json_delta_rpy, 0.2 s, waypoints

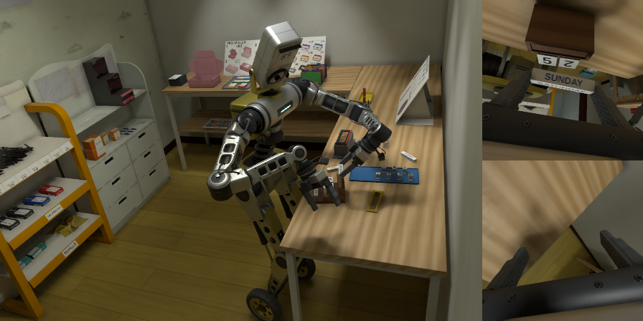R 420 -271 155, 52 -7 -85, 84 -14 53, 108. L 360 2 144, -61 -34 -71, 43 -90 6, 91. Base. Camera 995 -1326 1009, -58 66 -47, 79 60 -14

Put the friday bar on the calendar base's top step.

{"left": {"position": {"x": -4.5, "y": 7.9, "z": -28.0}, "rotation": {"roll": 2.7, "pitch": 2.1, "yaw": 2.1}, "grip": 0.73}, "base": {"forward": -0.1, "left": 0.0, "turn_left": 0.0}}
